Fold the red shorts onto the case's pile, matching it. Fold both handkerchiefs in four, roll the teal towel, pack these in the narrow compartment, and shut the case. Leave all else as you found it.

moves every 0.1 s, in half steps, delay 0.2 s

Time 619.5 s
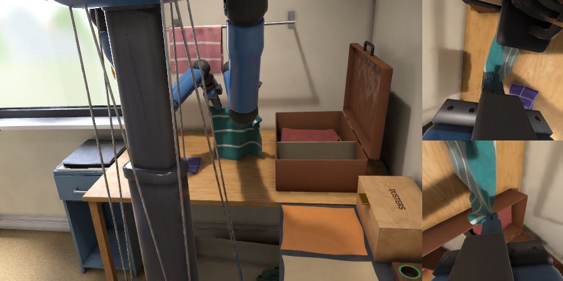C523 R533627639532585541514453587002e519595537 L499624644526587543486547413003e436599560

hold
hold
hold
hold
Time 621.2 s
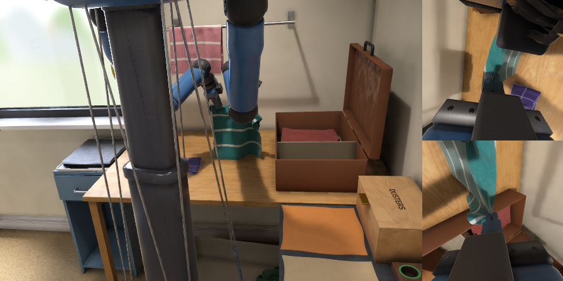C523 R533626642533584542514451586002e519594539 L499623647526586544486548414003e437598562

R501498517502498499500 L504496517
R502502512 L502502512502500499500
R499506506503500500500 L501506507
R500510503 L501510502
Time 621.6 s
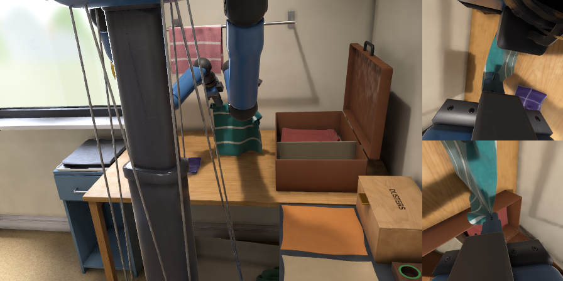C523 R534626646533584543513450586002e519593542 L500623651526585545486550414003e438597564

R500512500 L500512500
R500512497 L499514496
R499514493499500498500 L499512493
R498514488497500500500 L498512488498500501500
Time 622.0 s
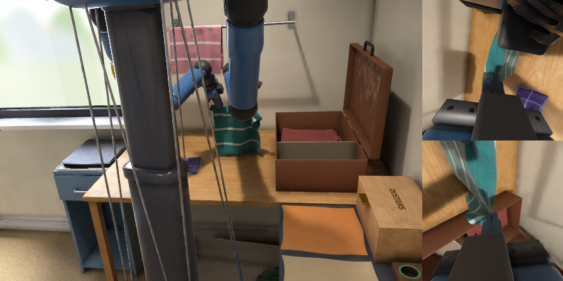C523 R534628646533583544513450585002e519593542 L500626652527585545486550414003e438597564

R497514484496500501500 L497514484
R496514480 L495518478496500501500
R495514475496500501500 L494518474
R494518471496500501500 L496518470496500501500
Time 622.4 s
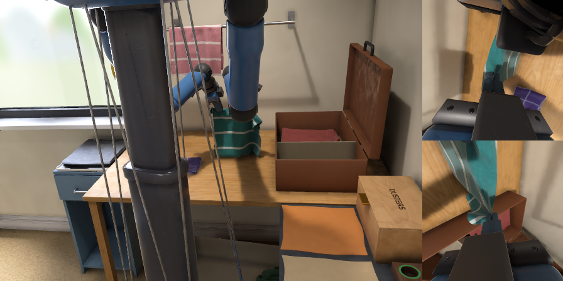C523 R534632643533584542513452587002e519594539 L500629648526586544486548413003e437598561

R494520468496500501500 L496522467496500501500
R495522465496500501500 L495524465494500499500
R495524465496500501500 L493524464
R495524465496500501500 L492526462496500501500
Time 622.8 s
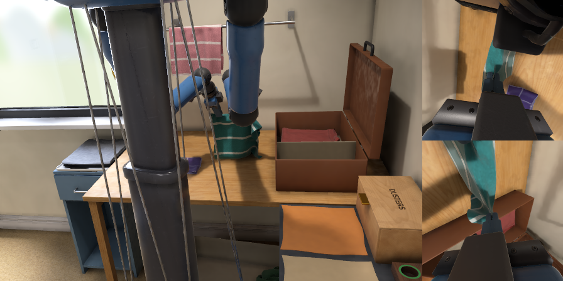C523 R532636636532586539514455588002e519596534 L499634641526588541486545412003e434599557

R493522464496500501500 L493526464496500501500
R493524464494500499500 L495524465496500501500
R495526465494500499500 L495526465496500501500
R496528467496500501500 L495528465493500501500
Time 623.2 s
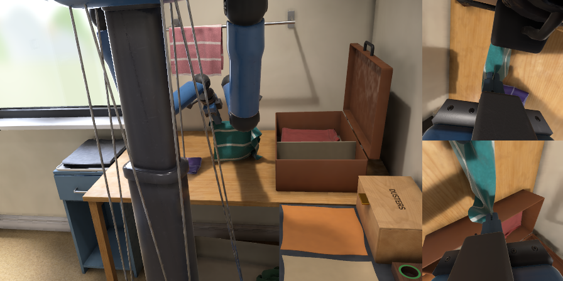C523 R531641628532588536514458590002e519598528 L497640633525589538486542410003e430601552

R494528468494500502500 L495530465493500501500
R494530468493500501500 L494530468493500501500
R494530471493500501500 L494530468493500501500
R494530468493500501500 L494532468493500501500
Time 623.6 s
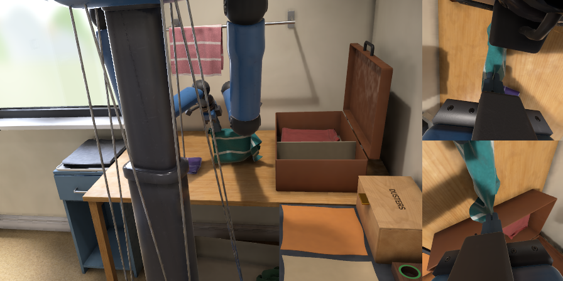C523 R530648621531589532514462591002e520599523 L496646626525591534486538408003e427601548

R494530468493500501500 L496532470494500502500
R496530470494500502500 L494530468494500502500
R496530470494500502500 L494530468493500501500
R494530468493500501500 L494530468493500501500
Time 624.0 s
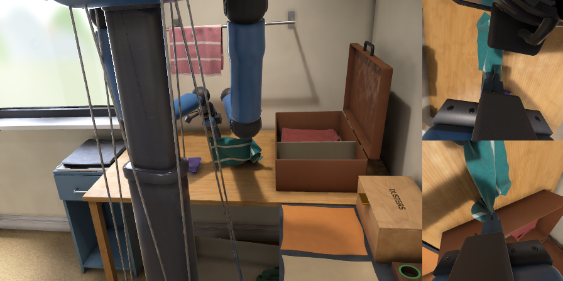C523 R529656614530591527515468593002e520600519 L495654618523593528485532406003e425602545

R493530470493500501500 L494530468493500501500
R496530470493500501500 L494532468493500501500
R496530470493500501500 L496532470493500501500
R494530471494500502500 L494530471493500501500
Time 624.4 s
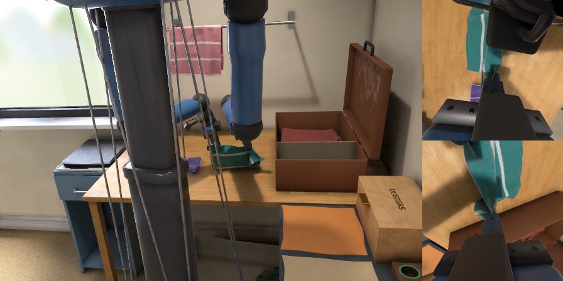C523 R528662607530593522515473595002e520601515 L494661611523595523485527405003e423602543

R494530468494500502500 L493530470493500501500
R494530468493500501500 L494530468494500502500
R494528471493500501500 L496530470494500502500
R495528473493500501500 L495528473493500501500
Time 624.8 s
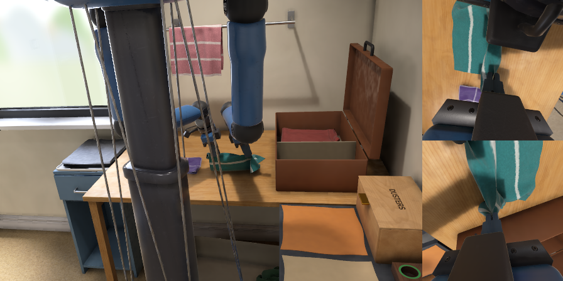C523 R527669600529594517515478596002e520601512 L493668604521596519485522404003e421602541

R497526474493500501500 L497526474493500501500
R496524477494500502500 L495524475494500499500
R495522478494500502500 L495524475494500499500
R496522477493500501500 L495526475493500501500
